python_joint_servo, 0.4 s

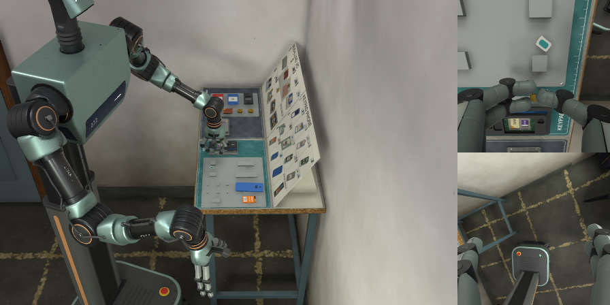R joints 23 11 95 23 -105 95, 565 -248 1113, 21 21 -96, 3 -98 -21, 126, tips 0 -75 146, 12 74 147, -12 74 147. L joints -23 39 88 40 -66 15, 282 468 868, 0 -1 -100, -96 -29 0, 2, tips 0 11 130, 12 -6 130, -12 -10 131. Torso joints 945. Base. Camera 895 -1012 2269, -26 70 -66, 94 34 -1
right.servo_j([0.407, 0.188, 1.650, 0.410, -1.832, 1.654])
right.gripper.move(0.126)
right.move_thumb(0.000, -0.075, 0.146)
right.move_index(0.012, 0.074, 0.147)
right.move_middle(-0.012, 0.074, 0.147)
left.servo_j([-0.394, 0.687, 1.530, 0.703, -1.144, 0.265])
left.gripper.move(0.002)
left.move_thumb(0.000, 0.011, 0.130)
left.move_index(0.012, -0.006, 0.130)
left.move_middle(-0.012, -0.010, 0.131)
torso.move(0.945)
base.move(0.000, 0.000, 0.000)

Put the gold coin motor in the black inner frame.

right.servo_j([0.407, 0.187, 1.650, 0.409, -1.832, 1.654])
left.servo_j([-0.444, 0.771, 1.418, 0.828, -1.020, 0.218])
left.gripper.move(0.000)
left.move_thumb(0.000, 0.010, 0.129)
left.move_index(0.012, -0.005, 0.130)
left.move_middle(-0.012, -0.008, 0.130)
